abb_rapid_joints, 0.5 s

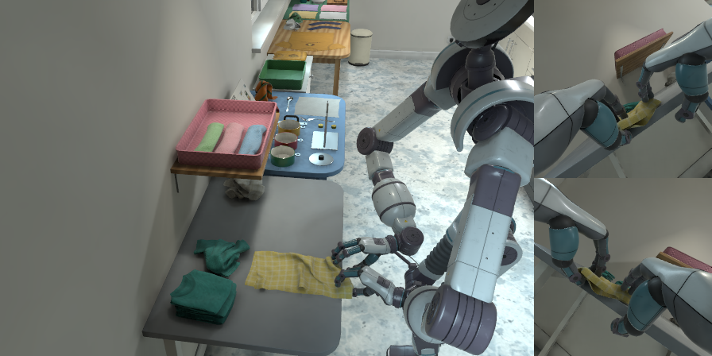R joints 50 25 -119 107 -65 -91 109, 375 98 744, 73 24 -64, 61 21 77, 69, tips 21 14 153, 30 103 155, 6 103 154. L joints 48 60 -117 114 97 79 -50, 372 206 755, 73 -23 -64, -61 20 -77, 24, tips 22 -35 153, 30 -79 155, 6 -80 155. Torso joints 537. Base. Camera 456 1285 1892, 13 -82 -56, -99 -15 -1
T_ROB_R: MoveAbsJ [49.6,24.8,-118.7,107.4,-64.9,-90.8,108.9], vmax, fine, tool0;
T_ROB_R: g_MoveTo 68.9;
T_ROB_R: Set_thumb [21.0,13.5,153.3];
T_ROB_R: Set_index [29.8,102.7,154.7];
T_ROB_R: Set_middle [5.6,103.0,154.2];
T_ROB_L: MoveAbsJ [48.0,60.4,-117.3,114.3,96.7,78.7,-49.6], vmax, fine, tool0;
T_ROB_L: g_MoveTo 24.0;
T_ROB_L: Set_thumb [21.7,-35.2,153.2];
T_ROB_L: Set_index [29.7,-78.9,154.8];
T_ROB_L: Set_middle [5.8,-80.3,154.6];
Set_torso [536.9];
Set_base [0.0,0.0,0.0];

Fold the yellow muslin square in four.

T_ROB_R: g_MoveTo 69.4;
T_ROB_R: Set_thumb [21.2,13.7,153.3];
T_ROB_R: Set_index [29.7,102.4,154.7];
T_ROB_R: Set_middle [5.7,102.6,154.2];
T_ROB_L: MoveAbsJ [47.3,60.3,-117.4,113.9,96.1,79.1,-49.2], vmax, fine, tool0;
T_ROB_L: g_MoveTo 7.2;
T_ROB_L: Set_thumb [21.8,-43.5,153.3];
T_ROB_L: Set_index [29.7,-68.9,154.8];
T_ROB_L: Set_middle [5.8,-70.8,154.5];
Set_base [-0.1,0.0,0.0];
